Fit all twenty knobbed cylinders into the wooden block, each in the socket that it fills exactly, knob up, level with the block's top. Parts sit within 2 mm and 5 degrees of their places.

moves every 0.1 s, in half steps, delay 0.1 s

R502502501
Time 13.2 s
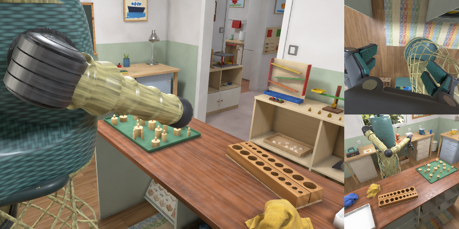C521 R403636547501600499541499409112e509592490

B500500498
B500500492
B500500484
B500500476
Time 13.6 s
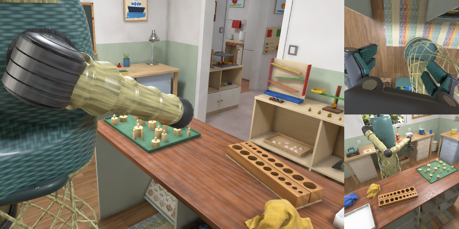C521 R405636548501600499539499408112e510592488

B500500469
R503502500 B500500462
R503502500 B500500453
B501500446
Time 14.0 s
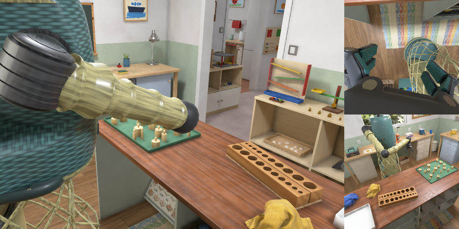C521 R418636546501600499528499404112e515591475

B501500442
R506504500 B500500437
B500500432
B500500429
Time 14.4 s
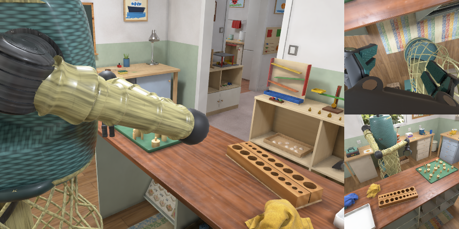C521 R439636541501600499509499400112e521592452

B499500425
B499500422
B500500420
B500500419
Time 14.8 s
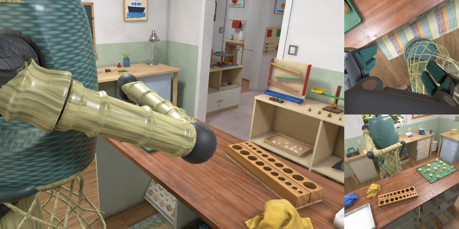C521 R460635530500600500489500401112e521591431

R498506511 B500500500
hold
hold
hold
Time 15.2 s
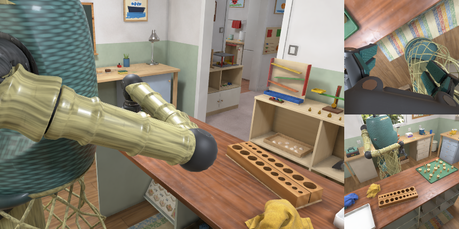C521 R463636529500600499485499401112e519591428

hold
hold
hold
hold
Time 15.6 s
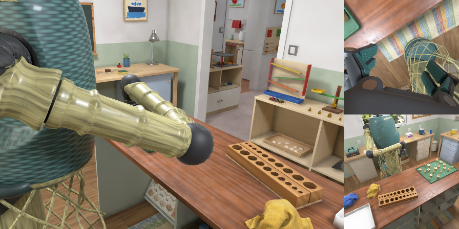C521 R462636529501600499486499401112e520591424

hold
hold
R494506516
hold
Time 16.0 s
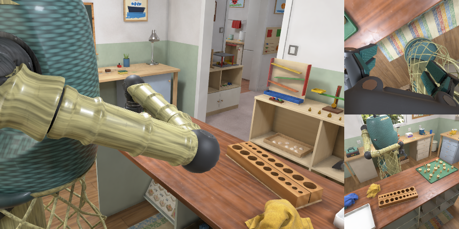C521 R464635527500600500485500401112e520591426

hold
hold
hold
hold
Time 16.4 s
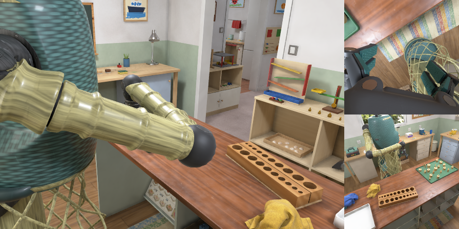C521 R462636529501600499486499401112e520591425

hold
R508502497503502500500
R507504504503502497500
R508508509503504497500e506488500
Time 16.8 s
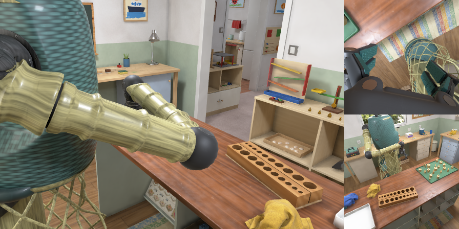C521 R464635527501600501485501401112e521591424

R510510516504506495500e511484494
R511510523505506491500e515482486
R516510524508506491500e518480479
R525508514511508491500e523476470
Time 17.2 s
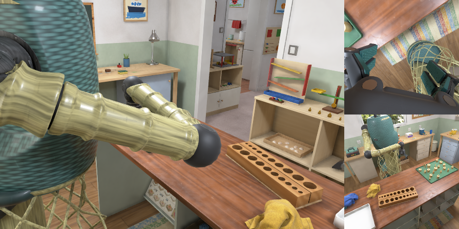C521 R466637530506600504481505402112e521588426

R532506506513510488500e526472467
R536506505516508488500e525468469
R537506509518508489500e525462471
R538504514519510487500e525458474
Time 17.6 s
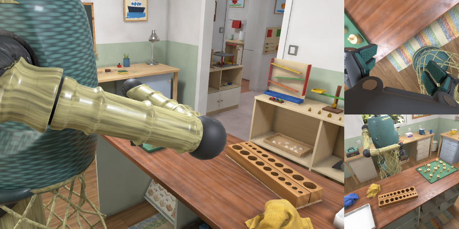C521 R473637532516598514475518405112e525582424

R540502519520510486500e525456474
R537502524520508486500e528450471
R537500522522506487500e530444465
R539494516525504487500e530440463
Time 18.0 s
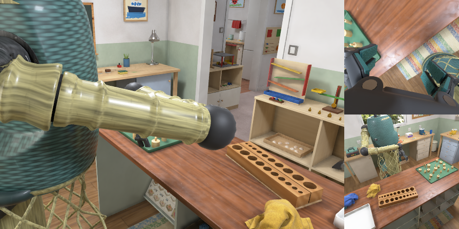C521 R482637536529591529472537412112e530570422

R542490510526502488500e529436461
R540488509528502490500e527434460
R538486512526500491500e524432463
R532486512525496493500e523430462
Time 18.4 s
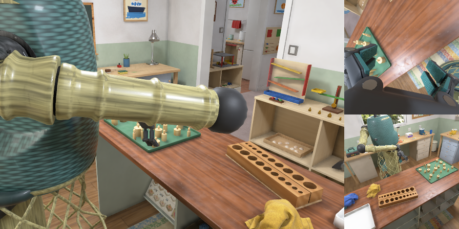C521 R491633538537581546474557422112e534557419

R529484509525492493500e523422459
R527482502524490494500e521416457
R522482496522488496500e516420461
R518482492520486499500e514418457
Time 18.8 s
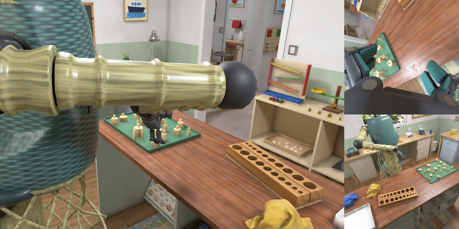C521 R496629538537569563483571432112e537540416

R513484488517484502500e510416458
R510486485514482502500e507416458
R507488477510480504500e504414456
R505492467506480505500e501412456
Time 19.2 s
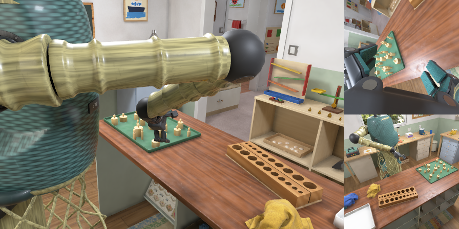C521 R498625535528561574490578439112e537527413

R507500456500482506500e498414456
R512506444496482507500e495414451
R517514432491484508500e494416447
R523520416485486508500e489414448
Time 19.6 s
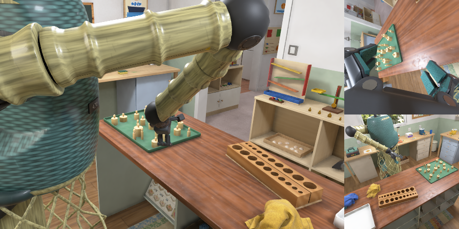C521 R501625522514563576495577437112e534504409

R529522403481490510500e485414447
R533522396478492510500e483416443
R534518391475496510500e479418448
R534514389474498509500e475420449
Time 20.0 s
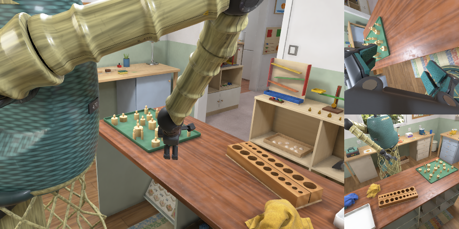C521 R507629499505575566494567426112e530486404

R533510386472500510500e473422449
R535504384471502509500e471424451
R533498383471504506500e468426451
R531494386471506506500e467432453
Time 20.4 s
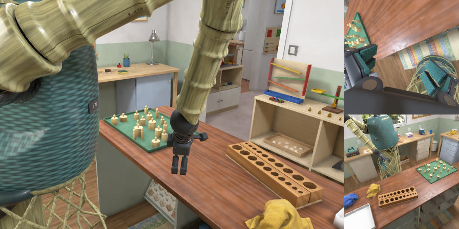C521 R514629473500586550489550414112e523471399

R529490387471508506500e466434454
R527486390472508505500e466438457
R524484396475508505500e465444458
R523480401475510505500e465448458
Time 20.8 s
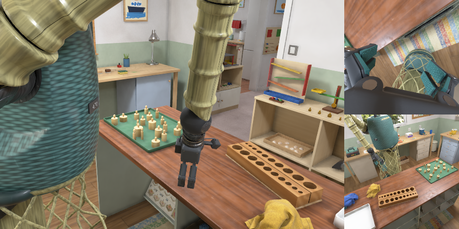C521 R520626448499594533482532407112e516458395

R520478401473510503500e465450461
R517478411476510503500e466454463
R514478420479510500500e471462464
R512478428482510500500
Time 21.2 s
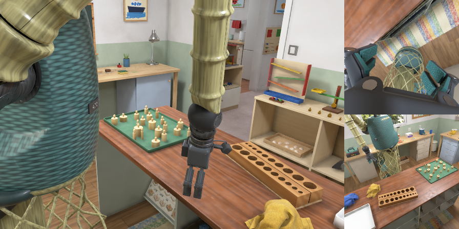C521 R523620427499599516474516405112e508449392

R510480437483508501500
R508482446483508501500
R508484454487508499500e478476470
R506486463490506499500e483482464
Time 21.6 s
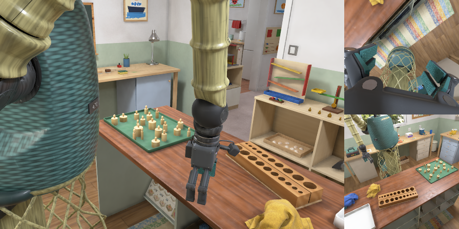C521 R525616414500600506468505405112e503443391

R505490470490504499500e486486467
R504492477492504501500e491488471
R502496489e495492472
R503500497e497494473
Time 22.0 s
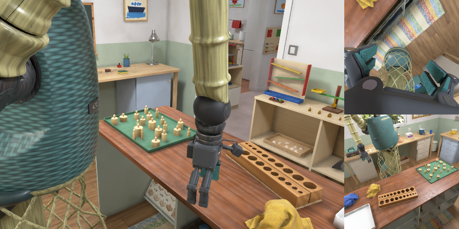C521 R525613408500600501466501406112e501441390

Re500498473
hold
hold
hold
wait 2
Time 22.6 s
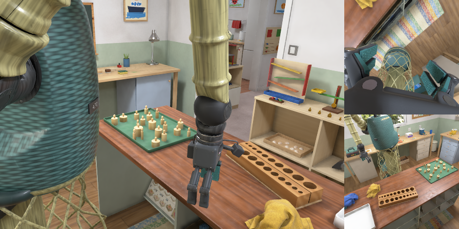C521 R526613408500600500466500406112e500441390

R502502504
hold
R502502504
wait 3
B500500494
B500500484
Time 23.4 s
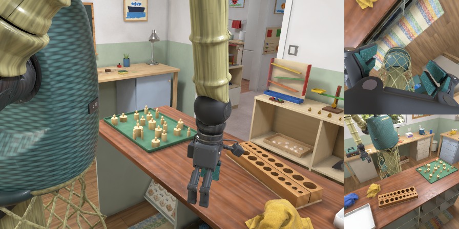C521 R526613408500600500465500406112e501441390

B500500473
R500502500 B500500463
B500500453
R500502500 B500500444
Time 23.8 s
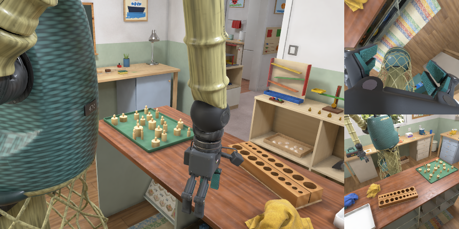C521 R522614397500600500457500410112e497441383

B500500437
B500500431
B500500427
B500500424
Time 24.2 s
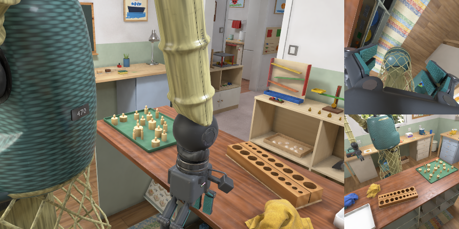C521 R510614370500600501437500422112e480441361

R502502501 B500500422
B501500423
B501500425
B500500429
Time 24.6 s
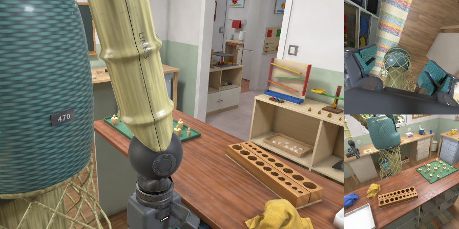C521 R491614347500600501421501439112e460441345

B500500435
B500500441
B500500450
B500500459
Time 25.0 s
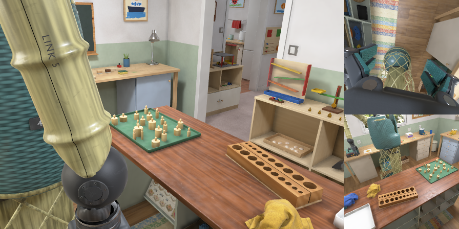C521 R475614333500600501412501453112e446441337

B500500470
R506502502 B500500481
B500500492
B497500499
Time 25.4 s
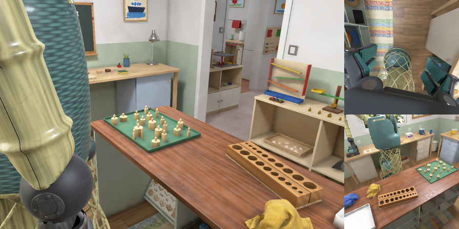C521 R466614328500600501408501460112e436441334

B490500501
B481500501
B473500502
B465500502
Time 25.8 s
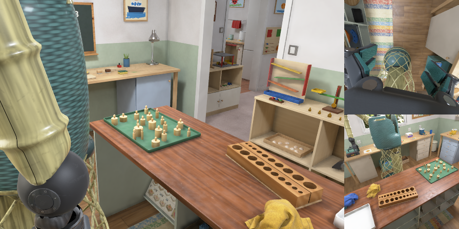C521 R463614332500600501408500460112e433441337

R502500504 B458500502
B451500502
B446500502
B440500501
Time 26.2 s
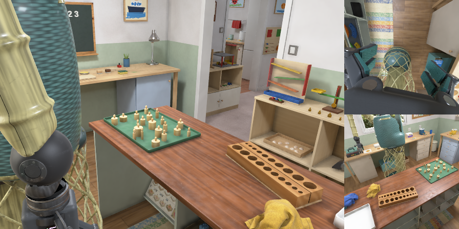C521 R450614351500600501408500460112e420441357

B436500501
B433500501
B432500501
B431500501
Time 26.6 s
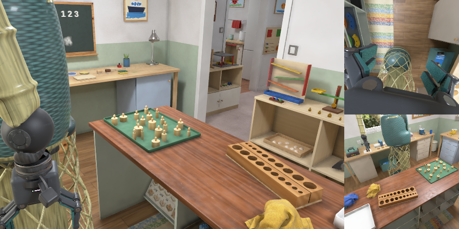C521 R435614372500600501409500460112e407441375

B430500500
B432500500
B434500501
B437500501
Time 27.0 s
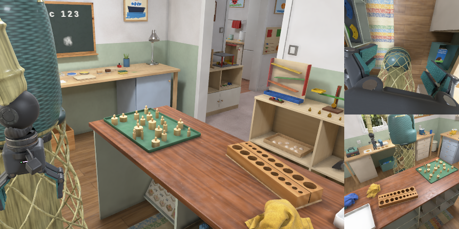C521 R417613397500600500409500459112e390441399

B441500500
B446500500
B453500501
B459500501
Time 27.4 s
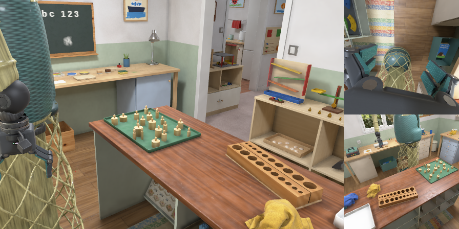C521 R403613418500600500409500459112e374441421

B466500500
B474500500
B482500500
B491500500
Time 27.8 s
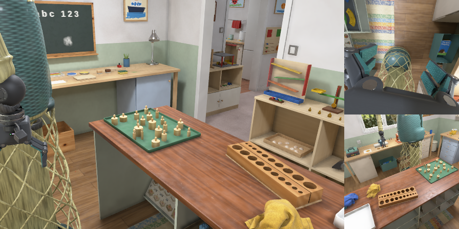C521 R394613429500600500409500459112e364441435

B498500501
B501500505
B503500511
B505500518
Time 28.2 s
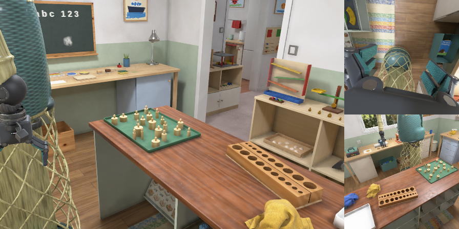C521 R397614430500600501410501457112e366441435

B507500525
B508500532
R506504500 B509500538
R504502501 B510500544
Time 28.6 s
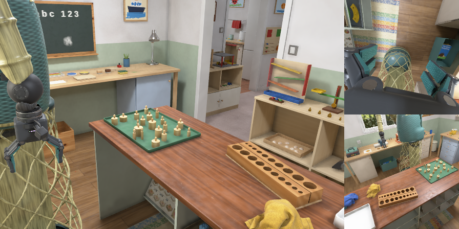C521 R409614435500600501414500449112e378441437

B512500550
B513501555
B514501560
R506502502 B515501564
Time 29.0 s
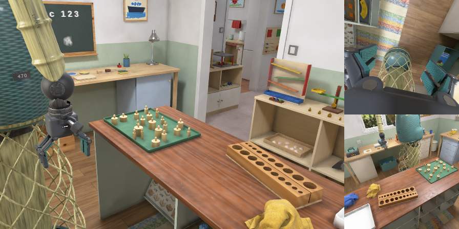C521 R429614446500600501424500435112e398441442

B516501569
B516501572
B517501575
B518501577
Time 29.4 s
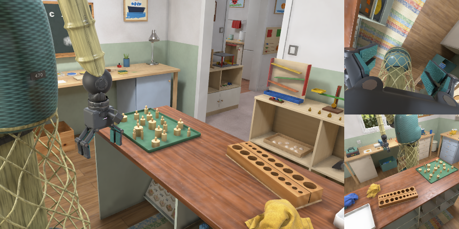C521 R449613462500600501438500422112e416441451

B519501581
B519502582
B519502583
R502502504 B519502581
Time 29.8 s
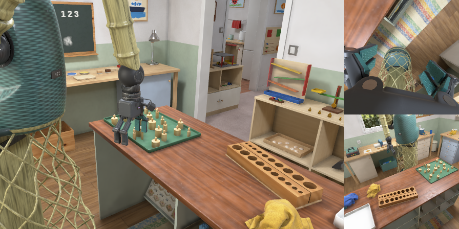C521 R472613492500600500462500408112e446441474

B520502585
B519502583
R518512476502500501500 B519502580
B519502577
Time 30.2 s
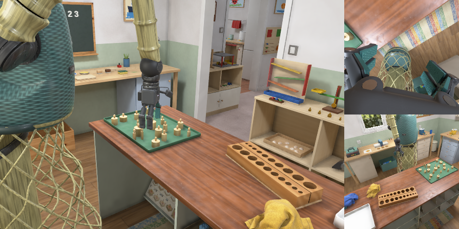C521 R486614524500600500487500401112e467442496

R494498500 B518501576
B516501575
B516501573
B516501569
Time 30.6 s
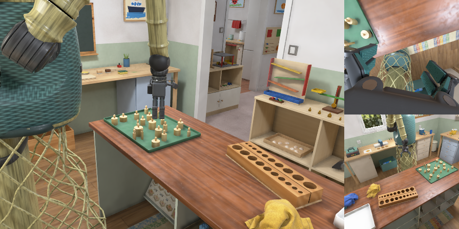C521 R489613551500600500507500400112e476442517

B515501565
B513501560
B512501554
B512501550
